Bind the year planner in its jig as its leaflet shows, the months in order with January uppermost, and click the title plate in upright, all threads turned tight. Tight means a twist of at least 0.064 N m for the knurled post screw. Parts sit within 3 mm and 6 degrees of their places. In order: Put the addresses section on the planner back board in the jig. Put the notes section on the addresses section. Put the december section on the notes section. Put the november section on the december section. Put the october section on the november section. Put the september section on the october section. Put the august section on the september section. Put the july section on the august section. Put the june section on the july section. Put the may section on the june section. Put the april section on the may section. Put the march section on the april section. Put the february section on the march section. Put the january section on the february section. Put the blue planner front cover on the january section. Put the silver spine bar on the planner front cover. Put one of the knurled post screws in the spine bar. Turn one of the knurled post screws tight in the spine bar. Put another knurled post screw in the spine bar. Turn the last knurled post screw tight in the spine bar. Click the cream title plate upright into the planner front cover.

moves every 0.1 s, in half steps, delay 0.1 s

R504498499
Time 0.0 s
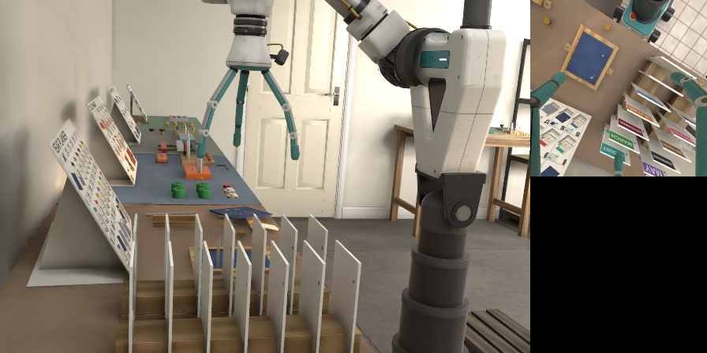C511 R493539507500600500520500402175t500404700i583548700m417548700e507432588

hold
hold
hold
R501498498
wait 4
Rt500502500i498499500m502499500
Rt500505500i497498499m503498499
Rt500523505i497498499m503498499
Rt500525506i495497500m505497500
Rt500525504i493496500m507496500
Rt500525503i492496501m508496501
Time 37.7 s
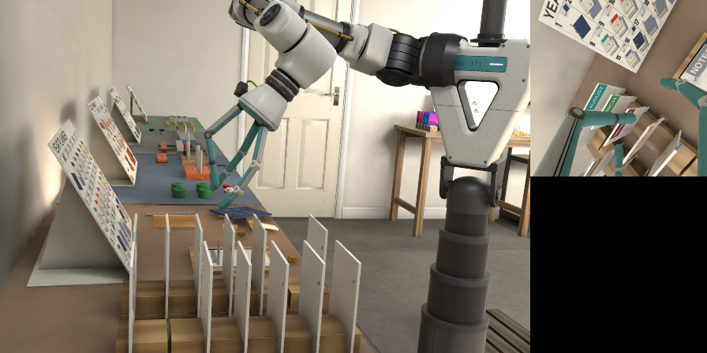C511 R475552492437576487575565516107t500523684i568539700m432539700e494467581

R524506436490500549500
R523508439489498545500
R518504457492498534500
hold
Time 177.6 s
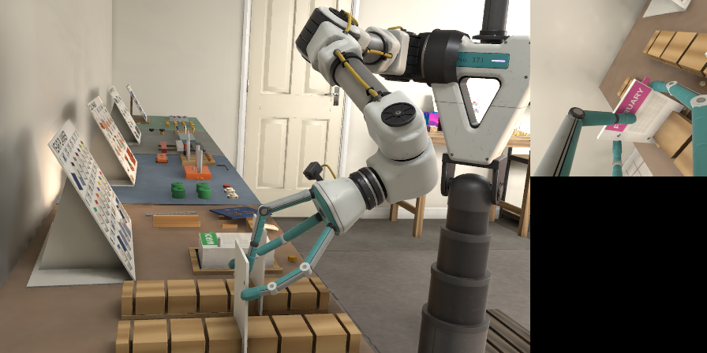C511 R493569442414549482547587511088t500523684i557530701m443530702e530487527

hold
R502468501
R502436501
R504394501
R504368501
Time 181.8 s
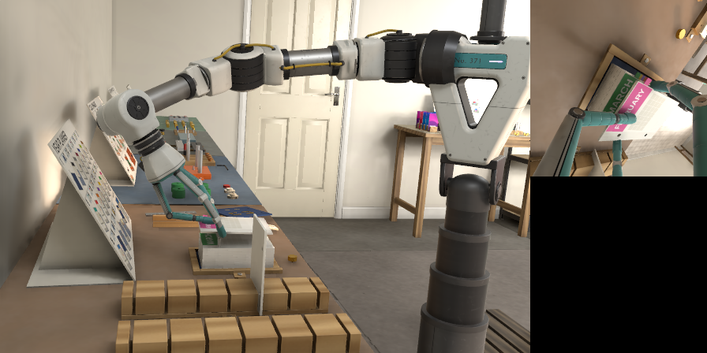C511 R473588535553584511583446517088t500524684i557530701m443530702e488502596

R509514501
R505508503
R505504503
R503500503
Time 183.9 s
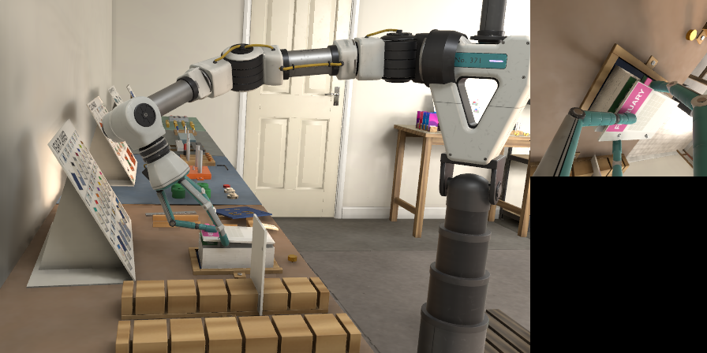C511 R474592535551586510583448520088t500524684i557530701m443530702e487502598

hold
hold
hold
hold
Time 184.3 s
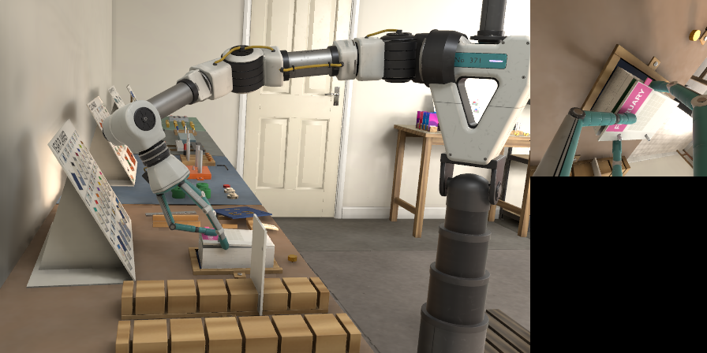C511 R474594535551586510583448520088t500524684i557530701m443529701e488503598

Ri507504499m493504499
Ri511506499m489506499
Ri511506498m490506498
R502498501i508505499m492505499
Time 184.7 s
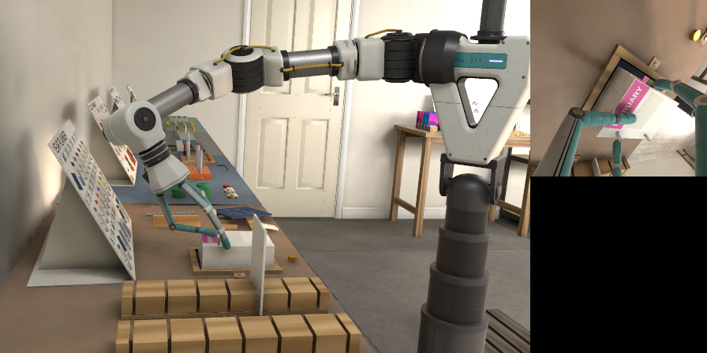C511 R475594535551586510583448520100t500523684i564535701m436534701e488503598

Ri503504499m496504499
Rm499503500
Ri499501500
Rm501501500
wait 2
R508452493498500507500
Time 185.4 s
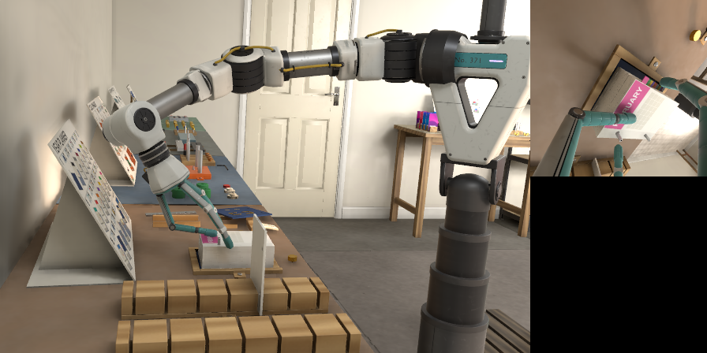C511 R474594535551586510583448520108t500523684i568539700m432539700e488504598

R514410485496500516500
R522386476492500530500
R529392470491500538500
R533404463491500545500
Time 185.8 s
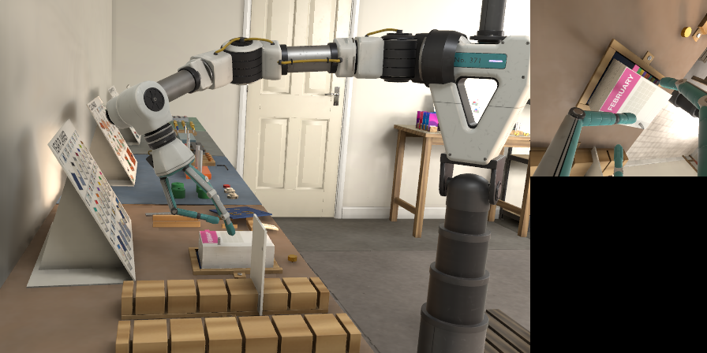C511 R475584533544589508587455520108t500523684i568539700m432539700e487497603

R534414460491502545500
R536418460491502547500
R536422460489500547500
R538428459489500547500e504454505
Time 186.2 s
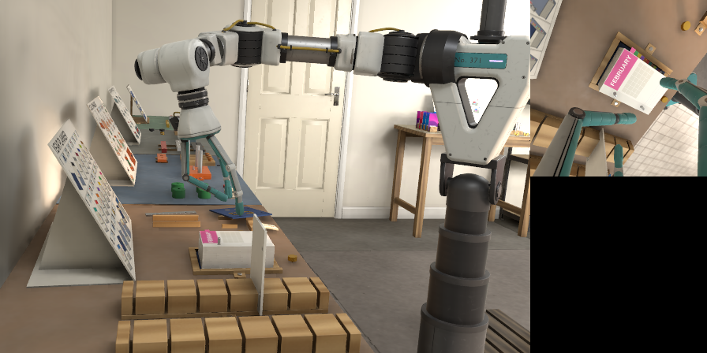C511 R479570526519598503596481522108t500523684i568539700m432539700e486487610

R539434457489500545500e504456493
R542444454491500545500e504456480
R542452454491502547500
R544460451491502547500
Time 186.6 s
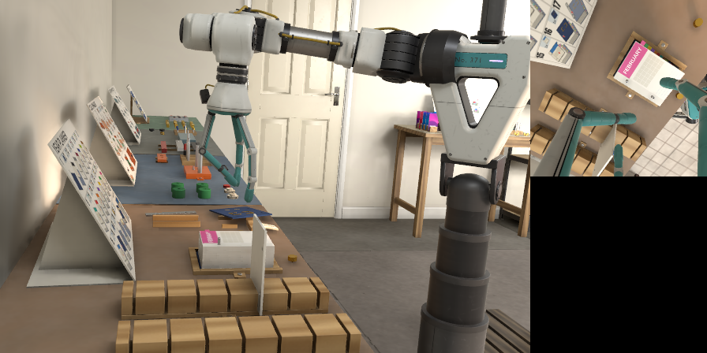C511 R483559519492600497597508522108t500523684i568539700m432539700e487480609

R545468449489500547500
R546476446489500547500
R548484444489500547500
R549490443489500547500
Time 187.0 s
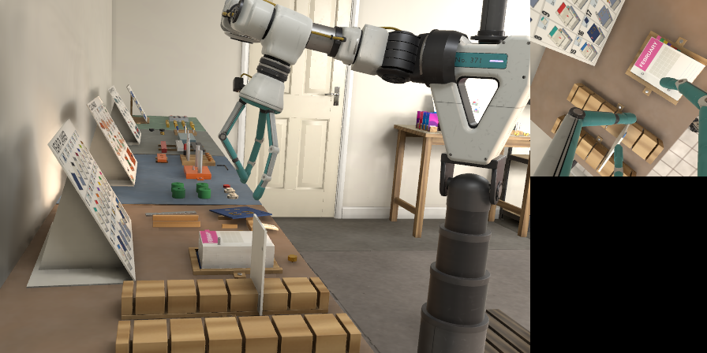C511 R488554510466594492591535520108t500523684i568539700m432539700e488474600

R549494441489500547500
R549498441489500547500e536478384
R548500439489502547500
R551504440490502549500
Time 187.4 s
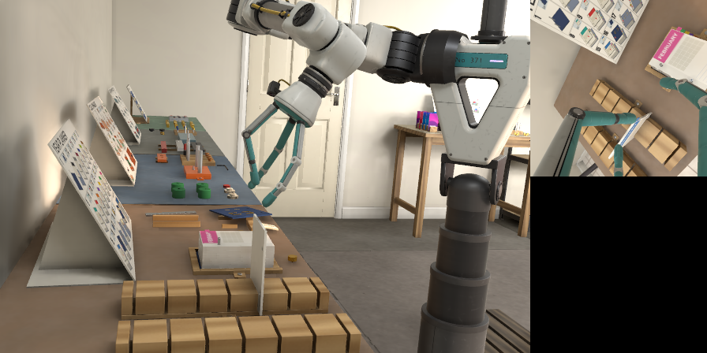C511 R493552500442580487579559517108t500523684i568539700m432539700e492469582

R551504440490500549500
R551506440489500547500
R548506444489500545500
R536504460491500532500
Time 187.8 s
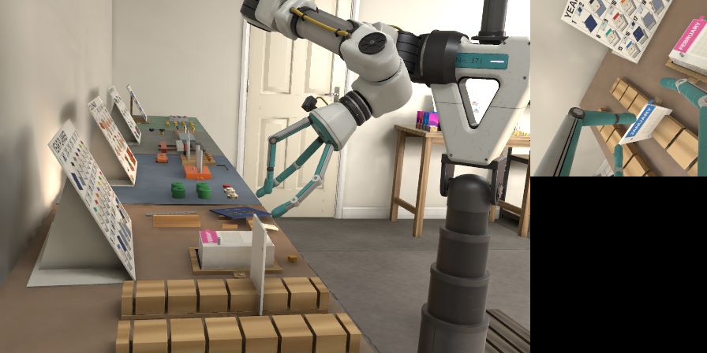C511 R500552489422561484559579513108t500523684i568539700m432539700e502469560

R521502479495500518500
hold
R502498501
hold
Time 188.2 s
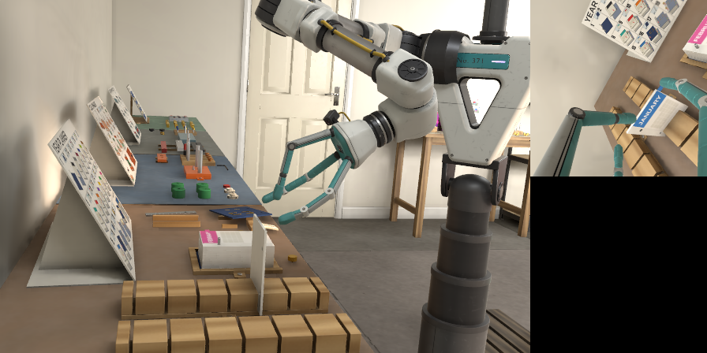C511 R503552484414548482548587509108t500523684i568539700m432539700e509471549

hold
hold
R500526500
R498556499
R493578498e504546480
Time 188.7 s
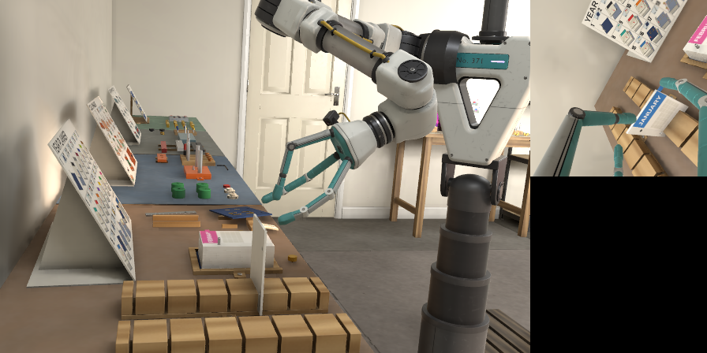C511 R503552484414548482547588509108t500523684i568539700m432539700e509472549

R491580497
R482566497
R477548494
R480526496
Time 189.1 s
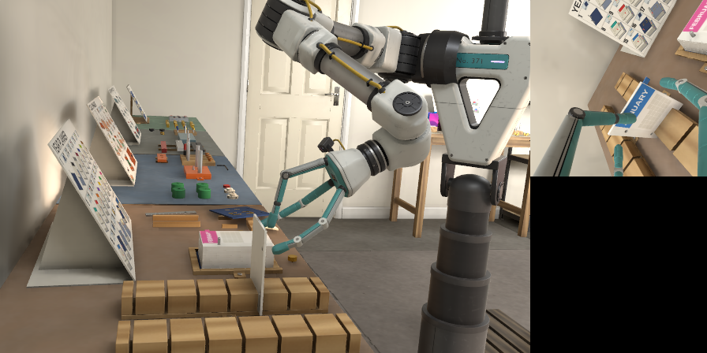C511 R501566483414548482547588510108t500523684i568539700m432539700e510479546

R489510499502500499500
R498502501
hold
hold
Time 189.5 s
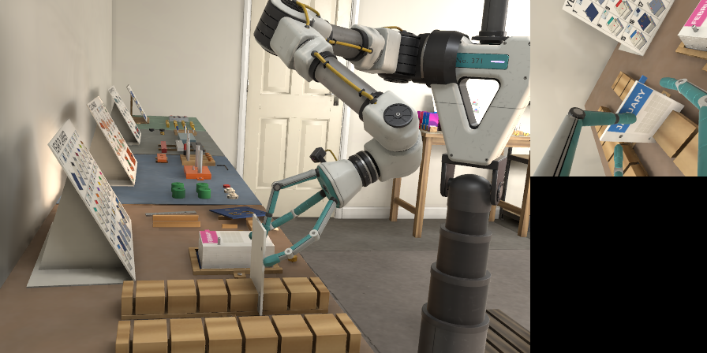C511 R498569483414549483548587510108t500523684i568539700m432539700e509481546

hold
Ri489494502m511494502
hold
Ri489494502m511494502
Ri489494501m511494501
Ri489494501m511494501
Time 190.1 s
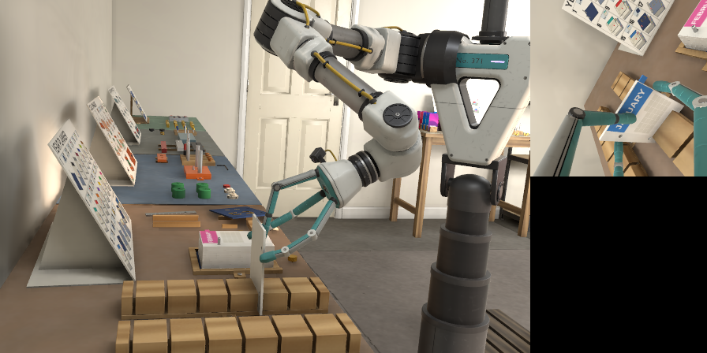C511 R498569483414549483548587510092t500523684i558533702m442534702e509481546

hold
Ri490497501m510498501
Ri490498500m509499500
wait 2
R504468501
R504438499
